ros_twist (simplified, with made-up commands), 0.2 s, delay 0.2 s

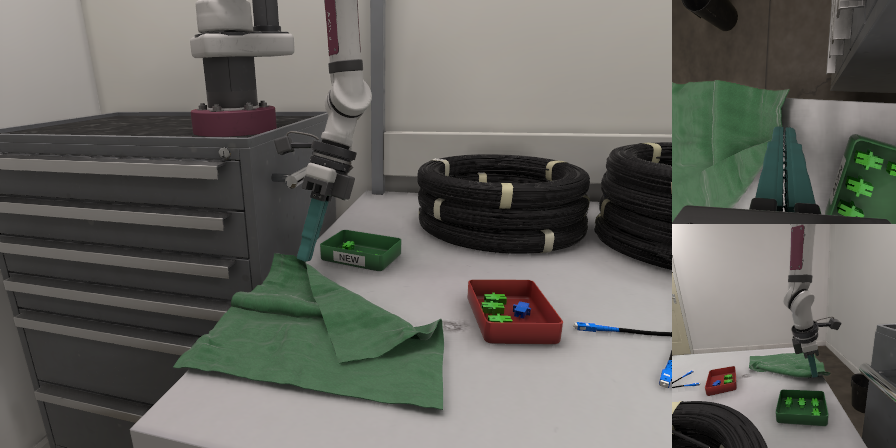R 341 -6 806, 1 -35 -94, -65 71 -27, 2. Camera 978 -285 1085, -84 44 -32, 47 88 -3

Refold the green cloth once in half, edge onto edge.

twist: {linear: {x: -0.007, y: 0.006, z: -0.011}, angular: {x: 0.00, y: 0.01, z: -0.01}}
gripper: {position: 0.000}
